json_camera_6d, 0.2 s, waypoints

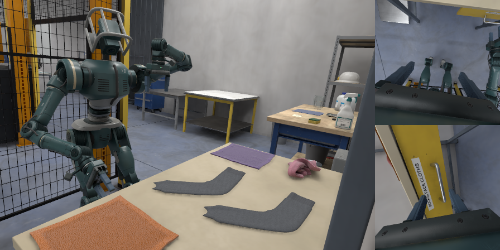R -292 252 869, 65 66 -38, -47 74 48, 55. L -151 -178 1173, -8 97 24, -70 11 -71, 110. Base. Camera 568, 8 -97 -24
{"right": {"position": [-0.292, 0.252, 0.869], "rotation": [-0.597, 0.136, -0.791, -0.469, 0.740, 0.482], "gripper": 0.055}, "left": {"position": [-0.151, -0.178, 1.173], "rotation": [0.710, 0.223, -0.668, -0.699, 0.112, -0.706], "gripper": 0.110}, "base": [0.000, 0.000, 0.000]}

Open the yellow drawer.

{"right": {"position": [-0.288, 0.263, 0.867], "rotation": [-0.597, 0.136, -0.791, -0.468, 0.741, 0.482], "gripper": 0.044}, "left": {"position": [-0.151, -0.178, 1.173], "rotation": [0.710, 0.223, -0.668, -0.699, 0.112, -0.706], "gripper": 0.110}, "base": [0.000, 0.000, 0.000]}
